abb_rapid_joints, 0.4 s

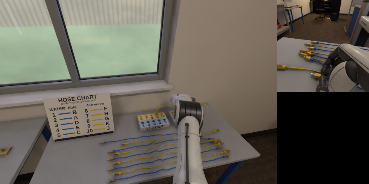R joints 22 60 65 -69 109 151, 544 -395 7, -7 -52 -85, -99 12 1, 0, tips 23 51 155, 27 78 157, 9 62 98, -14 57 88, -30 57 79. Torso joints 469. Base. Camera 30 139 775, 82 -15 -56, -18 -98 0
MoveAbsJ [22.2,60.0,64.9,-69.5,109.4,151.1], vmax, fine, tool0;
g_MoveTo 0.0;
Set_thumb [23.4,51.1,155.5];
Set_index [27.4,78.2,157.0];
Set_middle [9.0,62.1,98.3];
Set_ring [-13.7,57.2,87.9];
Set_little [-29.7,57.0,78.9];
Set_torso [468.5];
Set_base [0.0,0.0,0.0];

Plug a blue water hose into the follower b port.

MoveAbsJ [22.3,57.9,65.3,-70.5,111.4,149.2], vmax, fine, tool0;
Set_thumb [27.5,73.9,143.1];
Set_index [30.0,58.3,144.2];
Set_middle [9.0,62.1,91.8];
Set_ring [-14.2,58.7,81.4];
Set_little [-29.8,58.3,74.9];
Set_base [0.0,0.2,0.0];
